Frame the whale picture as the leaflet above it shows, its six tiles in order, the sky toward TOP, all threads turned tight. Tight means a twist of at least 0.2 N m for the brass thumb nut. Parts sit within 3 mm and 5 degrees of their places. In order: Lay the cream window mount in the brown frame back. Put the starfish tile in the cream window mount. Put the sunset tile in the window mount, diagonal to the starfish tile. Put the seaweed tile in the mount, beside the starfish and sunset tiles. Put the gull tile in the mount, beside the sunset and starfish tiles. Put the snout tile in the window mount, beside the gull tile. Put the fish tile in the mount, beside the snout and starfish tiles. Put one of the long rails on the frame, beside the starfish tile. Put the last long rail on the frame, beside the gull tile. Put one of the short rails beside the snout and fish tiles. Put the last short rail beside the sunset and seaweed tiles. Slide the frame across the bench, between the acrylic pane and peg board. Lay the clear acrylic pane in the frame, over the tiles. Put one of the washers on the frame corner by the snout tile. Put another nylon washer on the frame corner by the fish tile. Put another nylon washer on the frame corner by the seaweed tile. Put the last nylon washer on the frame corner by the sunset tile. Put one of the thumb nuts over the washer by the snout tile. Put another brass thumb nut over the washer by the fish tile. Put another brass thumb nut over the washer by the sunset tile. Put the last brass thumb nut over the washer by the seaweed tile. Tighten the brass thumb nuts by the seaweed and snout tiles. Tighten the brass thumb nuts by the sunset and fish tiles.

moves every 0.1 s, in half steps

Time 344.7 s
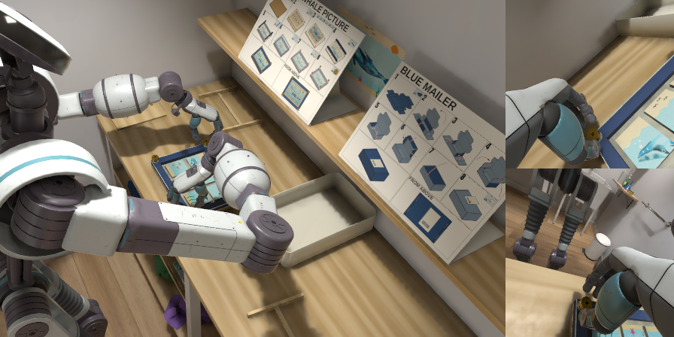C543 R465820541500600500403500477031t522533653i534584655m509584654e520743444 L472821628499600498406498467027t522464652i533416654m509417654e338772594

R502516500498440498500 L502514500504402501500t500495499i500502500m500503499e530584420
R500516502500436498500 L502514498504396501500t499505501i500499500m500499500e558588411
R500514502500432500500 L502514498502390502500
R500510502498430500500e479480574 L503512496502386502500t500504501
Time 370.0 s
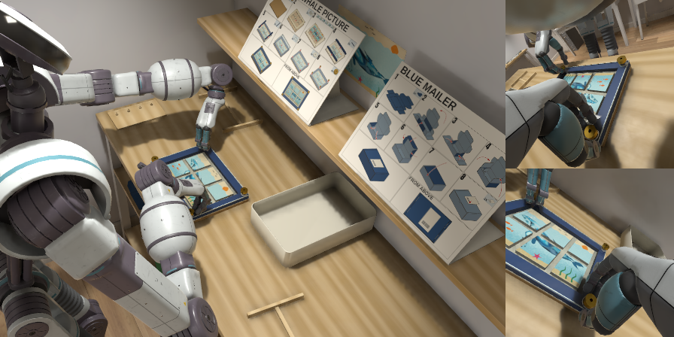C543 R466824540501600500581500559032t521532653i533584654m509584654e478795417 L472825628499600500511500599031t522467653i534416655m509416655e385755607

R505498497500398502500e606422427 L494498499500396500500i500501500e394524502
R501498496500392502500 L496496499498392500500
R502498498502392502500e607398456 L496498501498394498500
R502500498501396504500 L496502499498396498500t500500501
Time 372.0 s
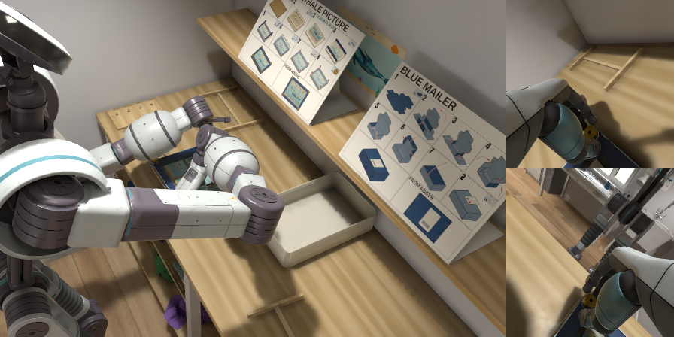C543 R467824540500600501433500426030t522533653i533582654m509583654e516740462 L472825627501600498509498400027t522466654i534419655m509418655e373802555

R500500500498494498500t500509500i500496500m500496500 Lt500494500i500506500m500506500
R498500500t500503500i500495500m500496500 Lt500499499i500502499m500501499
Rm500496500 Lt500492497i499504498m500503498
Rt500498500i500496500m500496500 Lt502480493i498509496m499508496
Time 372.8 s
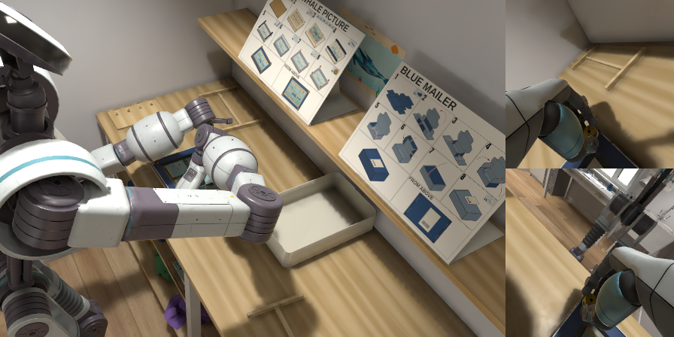C543 R467824540501600500435500424014t522542652i534575654m509577654e515740463 L472825626499600500512500401013t521459652i534426654m508426653e374802555

R498500498500540500500i498485495m499485494 L497498504500540500500
R499500496500580500500e519522424 L497498504500580500500e400482552
R499498496500602500500 L495498503500604498500
R499500496502608500500t502529489i497488496e524526384 L495498503498608498500t505472489m500510496
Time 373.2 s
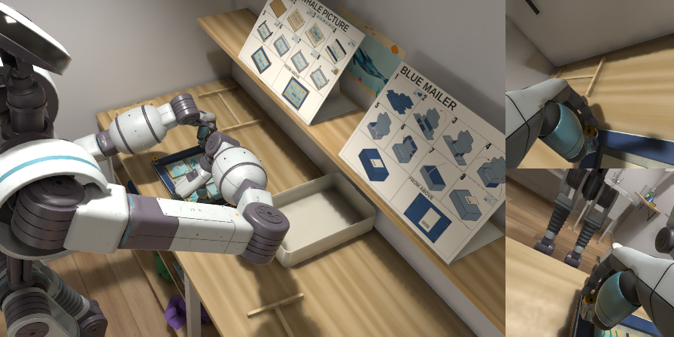C543 R467824540502600499404501472013t523542652i534574654m508575654e518744451 L472825627498600500455499411013t521459652i534425654m508426652e358798564

R501500496502610500500t502528490m500488495 L495498503498608498500
R501500496502610502500t501526490i498489496m500489495 L497498504498608498500t504473490i497513495
R500500498504602503500t501524491i498489496m500490495e509512390 L497498504498602498500
R500500498504594501500t500521492i498490497m500491496 L497498504496596497500t504475491m500509497
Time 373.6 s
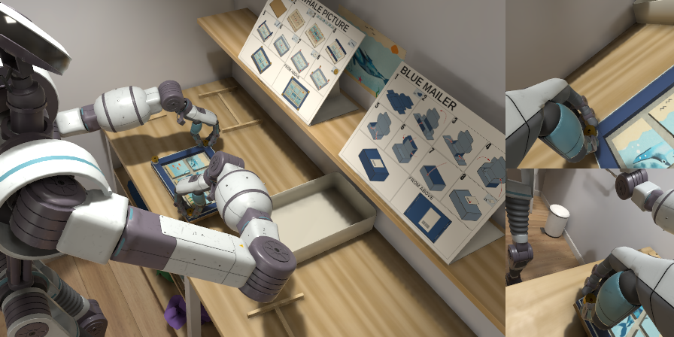C543 R467824540501600499408502538013t523542652i534575654m508576654e521747428 L472825627498600501409499458013t521458652i534425654m508426653e341783584

R498500498504588501500t500520493i498491497m500490496e484538408 L497498504496588497500
R498500498504584501500e472556416 L500498502496582497500
R498500498502580500500t500521493 L502498500496580497500t503477492i497514496e521432567
R500500500502578500500 L502498500496580499500e535426569
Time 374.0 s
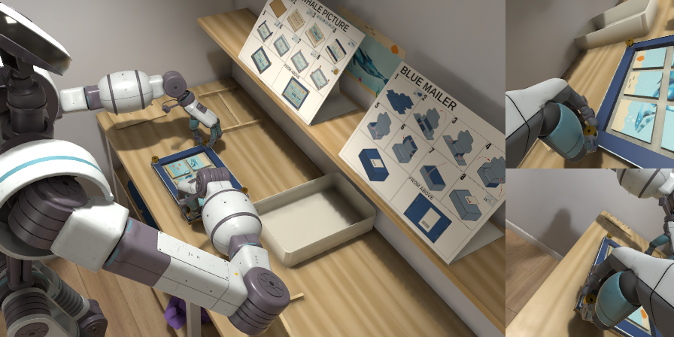C543 R467824539500600499453501588014t522542653i534575654m508576654e517755412 L471825628500600501403499526013t521458652i534424654m509425654e341769599

R500500500502580498500 L500498502498578500500
R498500500502582498500 L500500502498580500500t504479493i498512496m500508497
R498500500502590498500 L502500500500588502500t503481494
R498500500500598498500 L502500500500598502500t503482494i498511496m500507497
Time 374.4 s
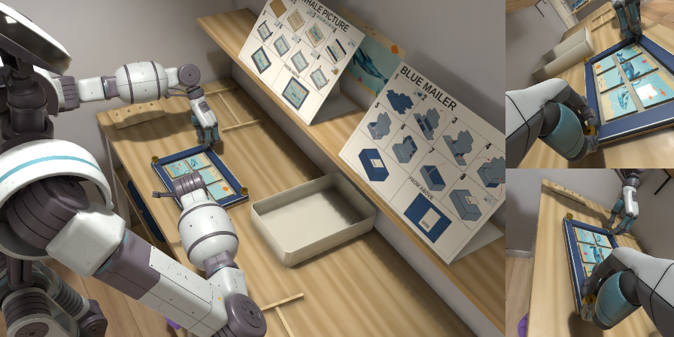C543 R466824539499600499514501599014t522542653i534575654m509576654e505771404 L472825628500600500437500577013t521459652i534425654m509425654e355762605

R500500502501604496500 L502500500500604502500t503483494
R500500502501606496500 L502500500502606502500i498510496m500506497
R500500502499608496500t500520493e387590566 L502500498502608502500t504482494
R500500502499604496500 L502498498502604502500t504480493i498511496m500507497
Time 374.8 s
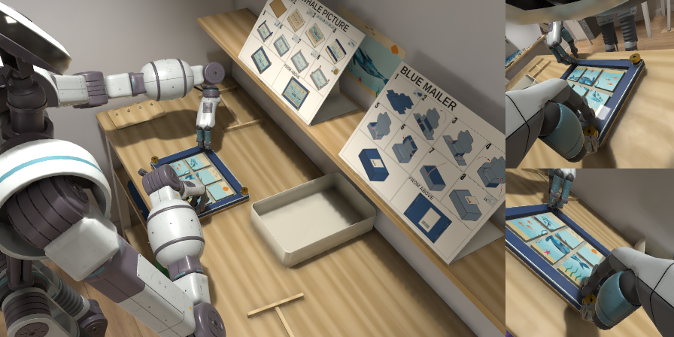C543 R466824540499600500579501561014t522542653i534575654m509576654e483791412 L472825628501600499509501600014t521459652i534425654m509425653e379758607

R498500500499570496500 L502498500501568504500t504476492i497512496m500508497
Rm500491496 L502498500501526504500t504475491i497514495m500509496
R498500500498506498500t500518494i498492497
Rt500519493e507496507 Lt504477491
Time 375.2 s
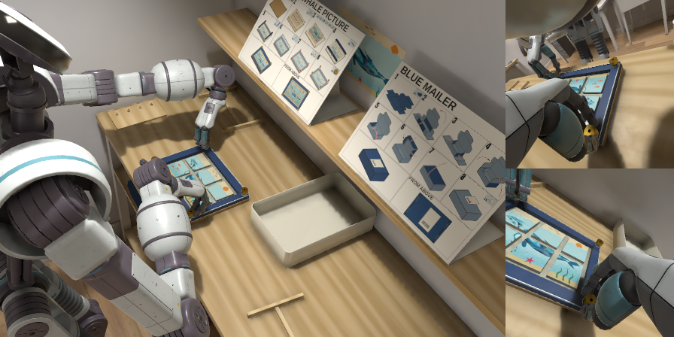C543 R466824540500600500591500542014t522542653i534575654m509576654e472798419 L472825628500600499529501596013t522458652i534424654m509425653e387755607

Rt500518494 L500498500502500500500t503477492i497514495
Rt499514496i499493498m500492497
Rt499512496i499494498m500494497 Lt502482494i498511496m500507497
Rt500505499i500498500m500497499 Lt501493498i499504499m500503499
Rt500500499i499500500m500501500 Lt500501500i500499500m500499500
Rt500499500i500501500
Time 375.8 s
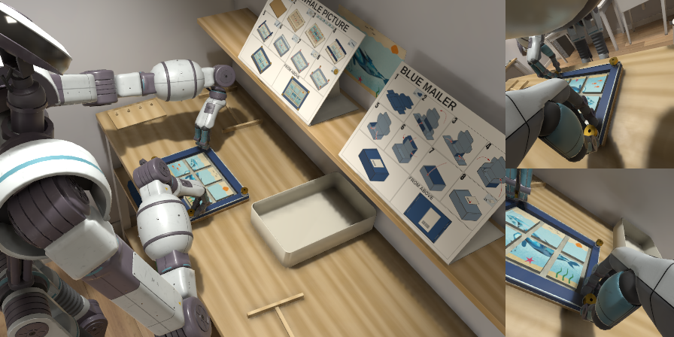C543 R466824540500600500591500542016t522541653i534576654m509578654e474797419 L472825628500600500529501596015t522459653i535423654m509424654e387755607

hold
Rt500499500i500501500m500501500 Lt500501500i500499500m500499500
Rt500498500i499503500m500502500 Lt500502500i500498500m500498500
Rt500493500i499507500m500506500 L498500500t500507500i499494500m500493500
Ri499508500m500507500 Lt500507500i499493500m500492500
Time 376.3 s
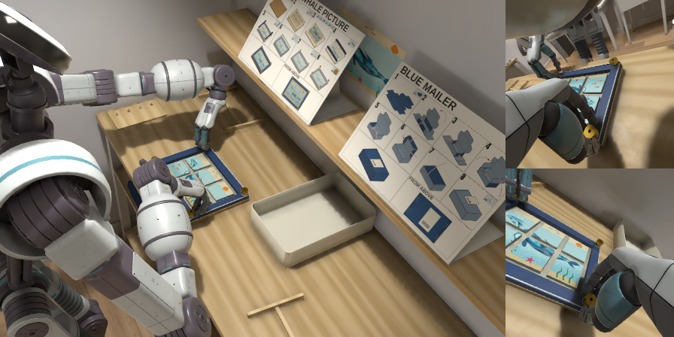C543 R466824540500600500591500542026t522536653i533581654m509582654e473797419 L472825628500600500529500596025t521464653i534418655m509419654e387755607

Ri500508500m500505500 Li499496500
R502500500500494500500m501500500 L500500498500496500500m500498500
R504500499500458500500i500504500 L500500498500460500500i500501500
R506498499500414500500m500498500e591440435 L498500500500420500500t500500501m500501501e426518503
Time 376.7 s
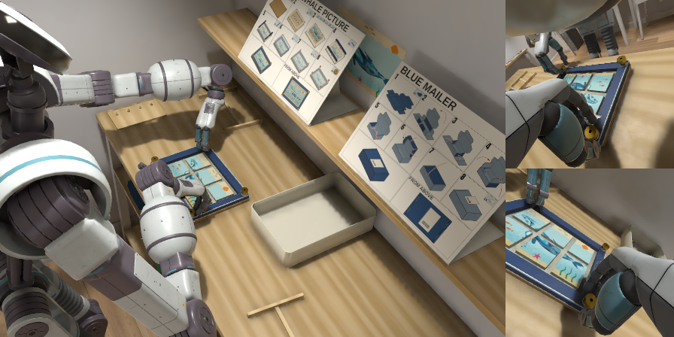C543 R466824540501600500580500560033t522533653i533588654m509584654e477795417 L472825628499600500511500599032t521468653i534416655m509415654e385756607

R505498497500392500500i500501500 L494498501500396500500
R503498496500386502500i501499501e616402437 L496496501498392500500
R503498496499390504500i501496500 L496500501498396498500
R504498499501396504500i501495500 L496500501498402498500
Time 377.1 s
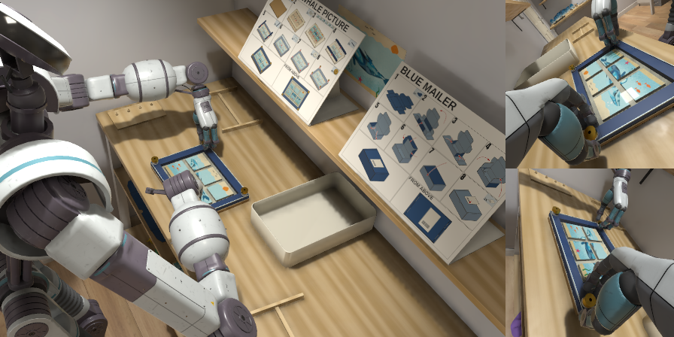C543 R467824539503600499512501599032t522533653i534586654m509583654e500776405 L471825628498600500439499579031t521467654i534416655m509416655e363761607

R504500501501406506500i500495500 L498500502498410498500
R506500501501414506500i500498500 L498498500501418496500
R506498501499420504500 L498500498501424496500
R504498501499422504500 L498500498501426496500e440536461
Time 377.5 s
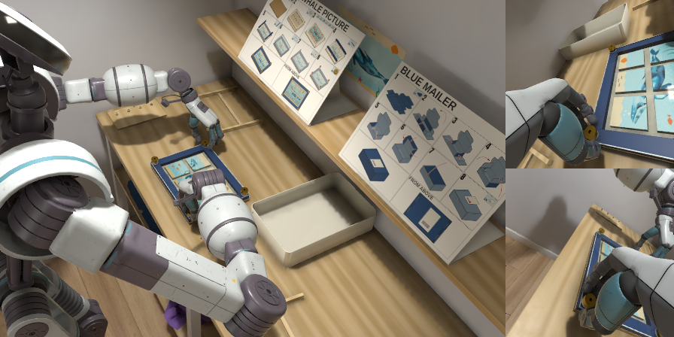C543 R467824539502600500451501587030t522533653i534583654m509583654e515758409 L471825627498600500405499532031t521467654i534416655m509416655e345763604

R502498502499422504500 L500500498500426498500e464576429
R504500503499420504500 L498500500500424498500e481592413
R504500503498416502500 L498500500502418500500e488580419
R502500502498410502500 L498502500502414500500
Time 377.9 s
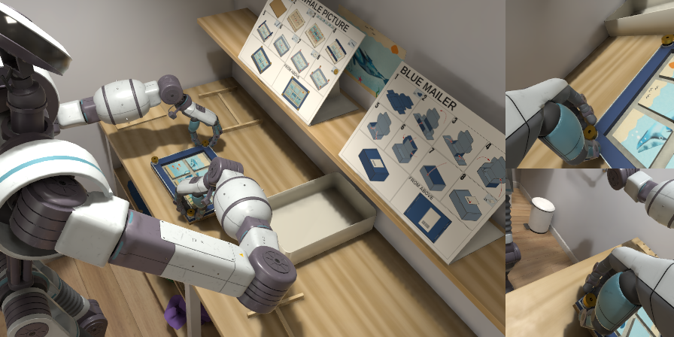C543 R468824539501600501410501544030t522533653i534583654m509583654e521749422 L471825627499600498403499475031t521467654i534416655m509416655e340778589

R499498504498402502500 L500500500502408500500
R499500504498392500500 L500502500502400500500e549580405
R499498504498386500500 L502500498502392500500
R501498504496386499500e480470628 L502500498504390503500
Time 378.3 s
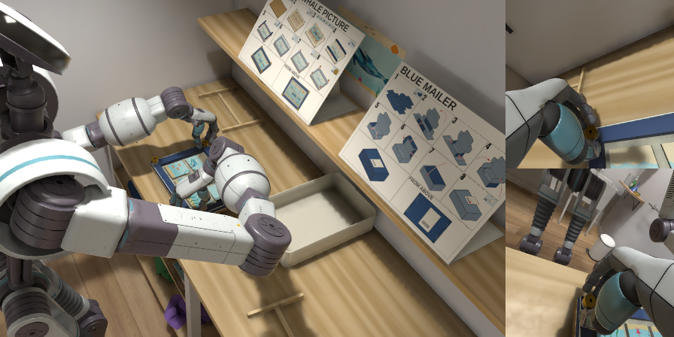C543 R467824540500600502405501468030t522533653i534583654m509583654e519746444 L471825627501600498445498417031t521467654i534416655m509416655e348794570

R500502502496386499500 L502500498503390505500
R499500504496384497500e472464613 L502502498503392505500
R497500504496406497500t499501500i500498500m500497500 L503502496503412505500t500496500i500503500m500504500
R500500502496450497500t499505500i500496500m500495500 L503500496504452503500t500494500i500505500m500506500
